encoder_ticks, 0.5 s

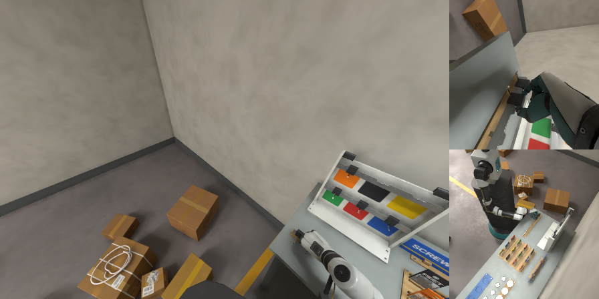R joints -2 16 90 -131 41 80, 481 -178 45, 64 -25 -73, 36 93 0, 14, tips 15 26 124, 15 67 125, 7 43 68, -10 40 61, -21 40 55. Torso joints 439. Base. Camera 69 34 751, 72 35 -60, 43 -90 0
2020,2230,3073,560,2516,2961,14,15,26,124,15,67,125,7,43,68,-10,40,61,-21,40,55,439,0,0,2048

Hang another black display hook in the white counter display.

2087,2305,3154,544,2625,3095,0,16,33,122,16,60,123,7,43,64,-10,41,58,-21,41,52,439,0,0,2048
